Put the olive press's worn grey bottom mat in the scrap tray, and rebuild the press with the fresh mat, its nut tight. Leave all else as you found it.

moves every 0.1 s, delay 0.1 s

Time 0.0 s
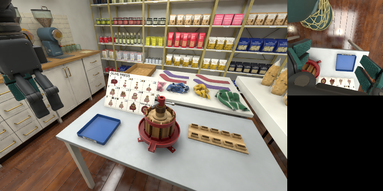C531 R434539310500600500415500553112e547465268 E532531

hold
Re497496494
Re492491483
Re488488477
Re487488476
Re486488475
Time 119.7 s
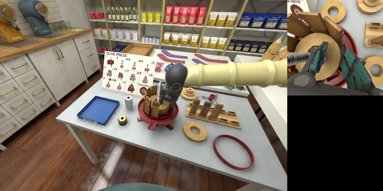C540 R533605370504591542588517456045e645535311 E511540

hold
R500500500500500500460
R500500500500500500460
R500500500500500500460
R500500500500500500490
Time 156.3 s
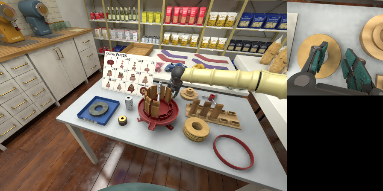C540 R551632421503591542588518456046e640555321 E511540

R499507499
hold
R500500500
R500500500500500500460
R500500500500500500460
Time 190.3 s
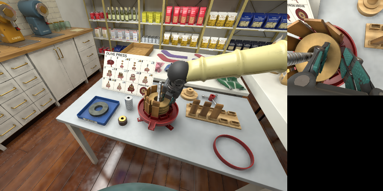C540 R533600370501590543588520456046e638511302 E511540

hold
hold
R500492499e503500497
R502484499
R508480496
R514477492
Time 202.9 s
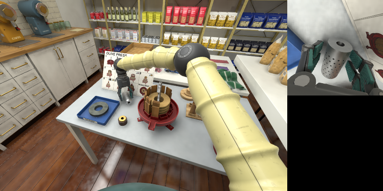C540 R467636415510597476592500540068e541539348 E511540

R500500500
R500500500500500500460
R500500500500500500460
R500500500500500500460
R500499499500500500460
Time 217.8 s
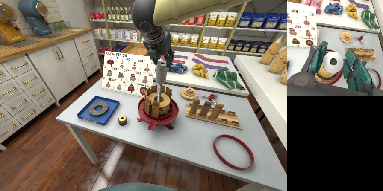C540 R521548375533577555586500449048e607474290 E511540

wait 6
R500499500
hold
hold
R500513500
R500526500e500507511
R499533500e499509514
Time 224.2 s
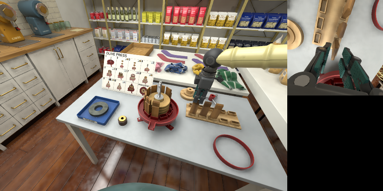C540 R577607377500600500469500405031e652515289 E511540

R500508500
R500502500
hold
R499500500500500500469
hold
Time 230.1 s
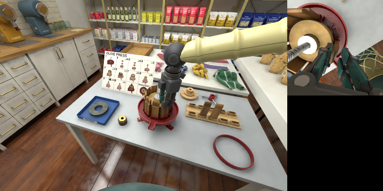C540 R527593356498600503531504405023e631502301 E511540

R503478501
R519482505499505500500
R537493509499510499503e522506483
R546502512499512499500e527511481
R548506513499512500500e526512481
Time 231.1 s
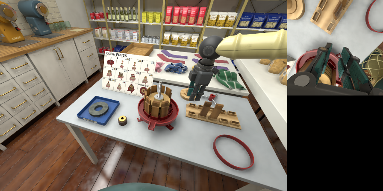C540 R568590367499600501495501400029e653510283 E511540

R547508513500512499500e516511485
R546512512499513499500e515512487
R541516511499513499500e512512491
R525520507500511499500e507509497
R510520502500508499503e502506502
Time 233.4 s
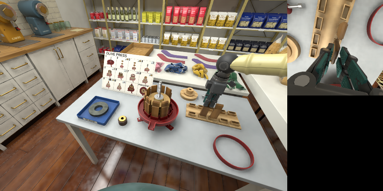C540 R592609373500600500468500405008e660519279 E511540

hold
hold
R499488500e501499497
R499475500500498500500e500495494
R500465500500493500500e499491492
R497461499500487500500e499490493
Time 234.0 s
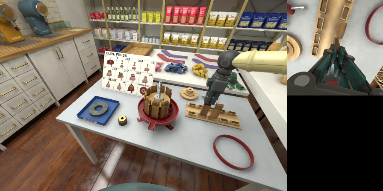C540 R592601373500600500471500404007e660517276 E511540

R484468496500480500500e497491498
R471480493501475500500e493493505
R461489490501473500500e491494510
R457492488501472501500e490495513
R456493487500471501500e489495515
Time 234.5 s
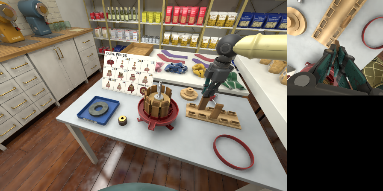C540 R578589369500600501514502401007e657513279 E511540

R456493488500472501500e487494516
R456493488501472501500e487495516
R456492487501472501500e486496518
R457493488500473501500e485496519
R458494490500474501500e484496519
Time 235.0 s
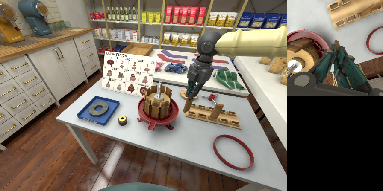C540 R554585362499600502564502423007e648510289 E511540

R464497496500481501500e484497518
R472500502500489501500e484498518
R479503508500495501500e486499517
R484504510
R491503506
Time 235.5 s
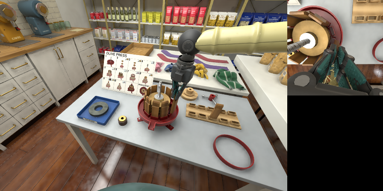C540 R538585362497600501581503442007e640508299 E511540

hold
hold
hold
hold
R500502500
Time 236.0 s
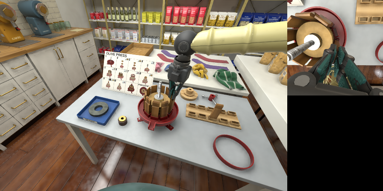C540 R536585363497600502581503441007e639508299 E511540

R500504500
R500505500
R500505499
R500506499
R500505500
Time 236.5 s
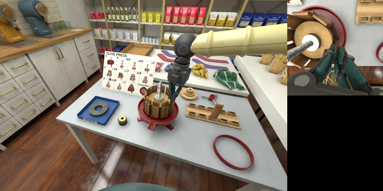C540 R537588363497600502581503441007e639509300 E511540

R499505500
R499505500
R500505500
R500505500
R500505500
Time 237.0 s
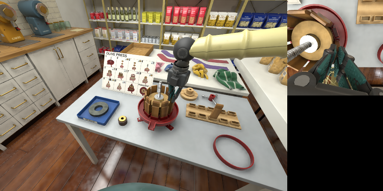C540 R537591363497600502581503441007e639510301 E511540

R500505500
R499504500
R499502500
hold
hold
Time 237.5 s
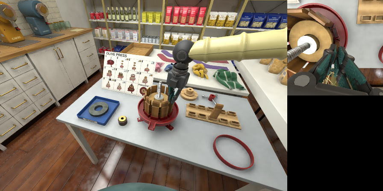C540 R536593363497600502581503441007e639510301 E511540

R500500500500500500516
hold
hold
hold
hold
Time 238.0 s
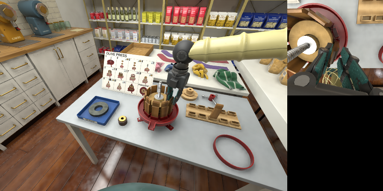C540 R536593363497600502581503441023e639510301 E511540

hold
R500492500e502501498
R503483500500501500500e503498494
R516482501500507500500e510496486
R531487502500515500503e517498478
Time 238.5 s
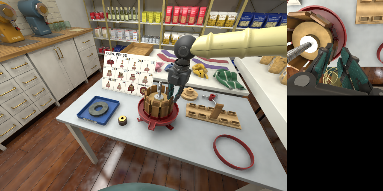C540 R540587363497600502578503437023e642509298 E511540

R544497503499521500500e523503474
R551505504499524499500e525507473
R554508504499525499500e525508472
R553508503499526499500e523509472
R553507503499526499500e521509473
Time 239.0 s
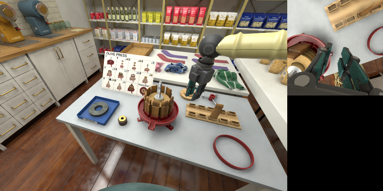C540 R567589365498600502543502410026e655513282 E511540

R554507504499526499503e520510474
R553507504499525499500e518510476
R553508504499525498504e517511477
R552511504499527498500e515511479
R546515504499526499500e512510483
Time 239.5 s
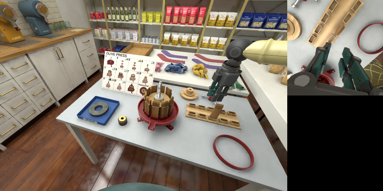C540 R597594367499600500494500400031e665520269 E511540

R530520503500522499500e507509492
R512522501500516498500e503506500
R502514500500509498500
R499504500
hold
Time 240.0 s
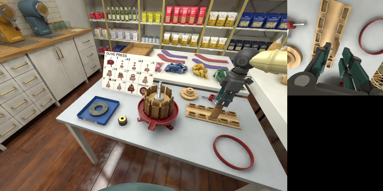C540 R606602368500600500468500405031e667523267 E511540

hold
R500507501
R499514501
R499517500
R499514500
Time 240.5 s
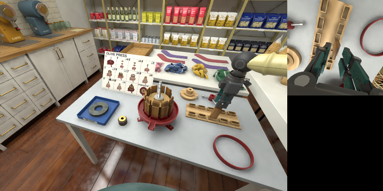C540 R606607368500600500469500405031e667524268 E511540

R499508500
hold
hold
R500499499500500500469
hold
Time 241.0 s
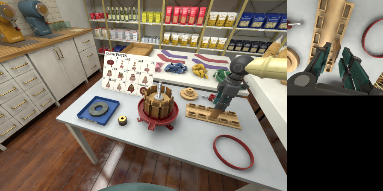C540 R606609368500600500469500405031e667524269 E511540

R500500500
hold
hold
hold
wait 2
R499488500
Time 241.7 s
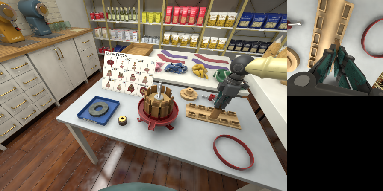C540 R606609368500600500469500405007e668524269 E511540

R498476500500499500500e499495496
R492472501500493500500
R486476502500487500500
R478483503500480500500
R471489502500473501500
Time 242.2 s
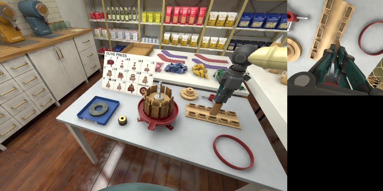C540 R600597369500600500488500401007e665520270 E511540

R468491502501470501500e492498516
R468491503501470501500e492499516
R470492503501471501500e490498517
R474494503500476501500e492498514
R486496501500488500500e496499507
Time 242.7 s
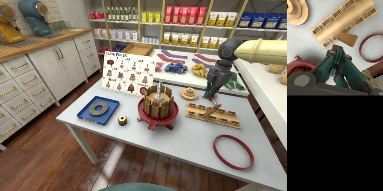C540 R584593370499600501541501409000e660518278 E511540

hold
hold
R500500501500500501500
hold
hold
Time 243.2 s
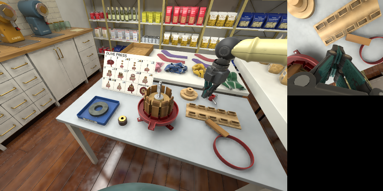C540 R583592371499600501543501410000e660518279 E511540

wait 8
R500501499500501501510
R506507492501510505508
R512513484503520510514
R516516479504524513500
R517517479504526514511e531533454
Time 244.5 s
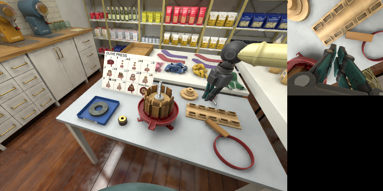C540 R586596366489599505524508403014e668525267 E511540

R516518479503527515500e530538451
R516518479503526514507
R517518479504526514500
R516517479504526514508
R517517479503527514500
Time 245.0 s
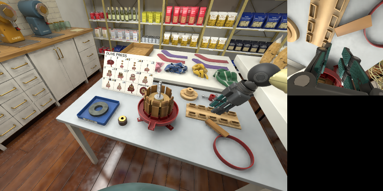C540 R596607355469592523471514405033e682546239 E511540

R517518479503527515507
R516518480504526514500
R517518480504526514507
R516517481504526514500
R513517484503525513500
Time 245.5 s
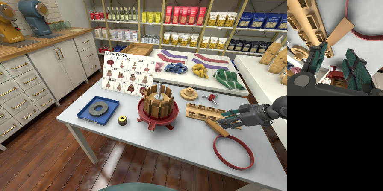C540 R606617343462580548425505434052e685575207 E511540

R506518493502517509500
R500517502501508504500
R498511504
hold
hold
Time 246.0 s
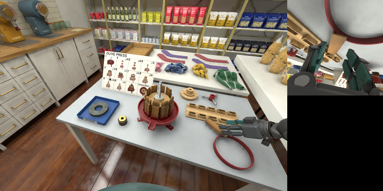C540 R608625341465574557413497451052e684582201 E511540

hold
R499505504
R498510508500500499500
R496511509
R494511508
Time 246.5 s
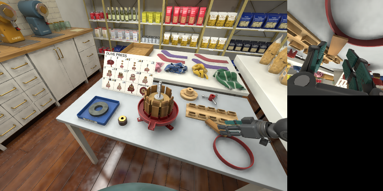C540 R608627344466574557413497451052e684578205 E511540

R494511508
R495509508
R497506505
hold
hold
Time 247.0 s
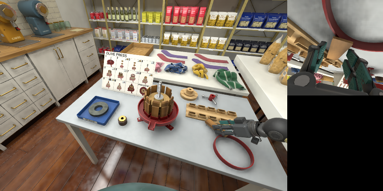C540 R606632347466574557413497451052e685574211 E511540

R500499500500500500460
R500499500500500500460
R500500500500500500460
R499500500500500500465
R499500500
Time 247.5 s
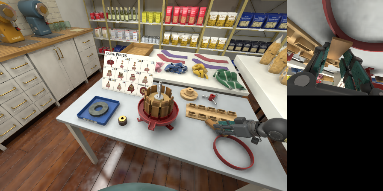C540 R606632347465574558413497451034e685574210 E511540

hold
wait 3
R499493497
R499486494
R498481493
R497479493
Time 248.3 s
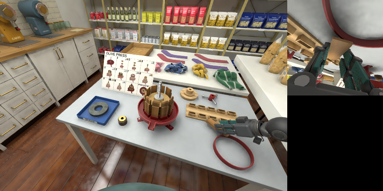C540 R606627345466574558413497451034e685576207 E511540

R496478495499500499500
R494478497497500498500
R490485500489500494500
R487493502481501491500e503454552
R485498505478501488500e499454566
